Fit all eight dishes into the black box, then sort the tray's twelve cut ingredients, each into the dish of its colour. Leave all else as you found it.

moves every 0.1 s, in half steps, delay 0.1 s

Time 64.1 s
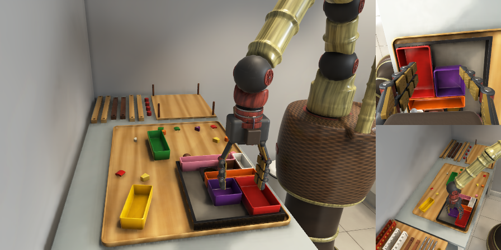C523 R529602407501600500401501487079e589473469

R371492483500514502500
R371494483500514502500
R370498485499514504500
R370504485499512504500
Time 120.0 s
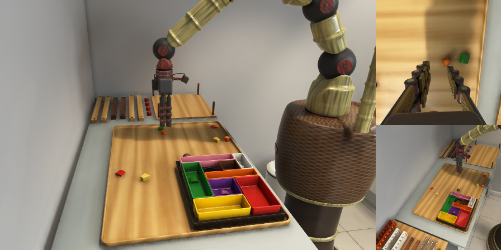C523 R478609524500600499482501598034e563477525

R500500508
hold
hold
R502514502
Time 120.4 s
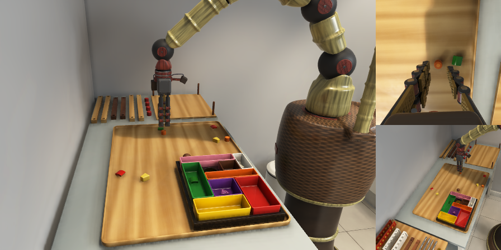C523 R477609526499600500482500598034e562477525

R502532502
R504540501
R502532500500500500500
R504520501
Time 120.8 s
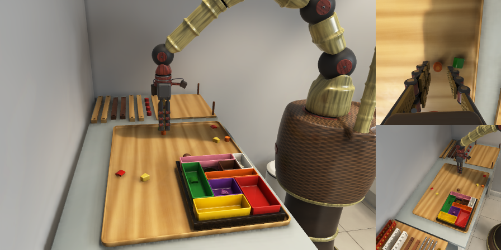C523 R477615526500600500482500598034e560480525

R504510501
hold
hold
R502496502500500500483
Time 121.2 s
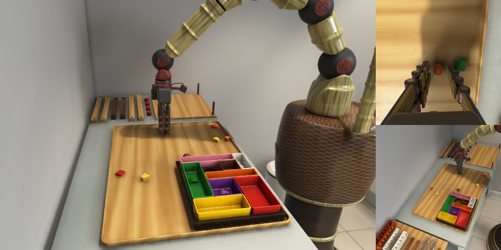C523 R477619526500600500482500598034e559482525

hold
hold
hold
hold
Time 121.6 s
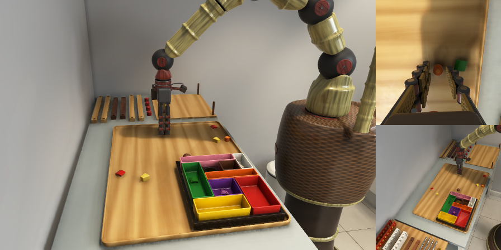C523 R477619526500600500482500598028e559482525

hold
hold
hold
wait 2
R504474501
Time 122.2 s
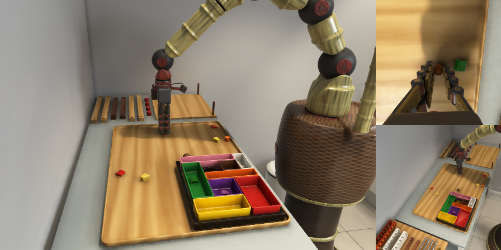C523 R477619526500600500482500598019e559482525

R505452495
R519432470
R539434439
R551444411
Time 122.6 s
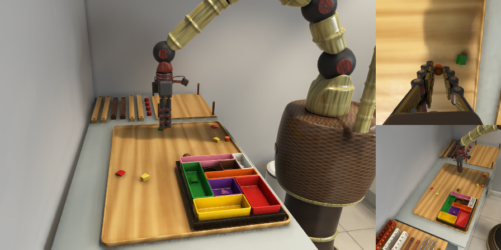C523 R480609522500600500482500598019e563477524

R559460396
R562474391
R562480391
R564486390
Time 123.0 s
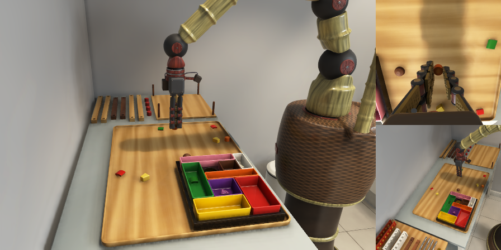C523 R491602500499600501482499598019e573469514

R565490388
R567494388
R565496388
R565500388
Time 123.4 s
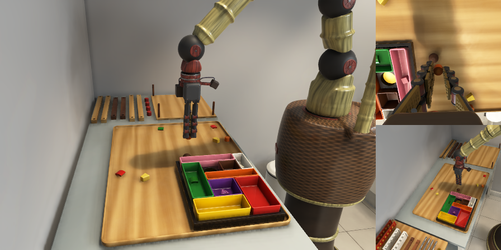C523 R504601477499600501482499598019e581465504

R565502388
R565506388
R562508389
R559514396498498500500
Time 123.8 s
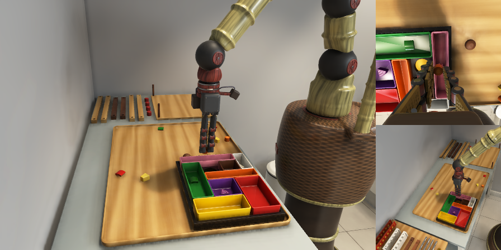C523 R519602450500600501482499598019e587464491

R552516409
R538514435
R526510459
R512504482
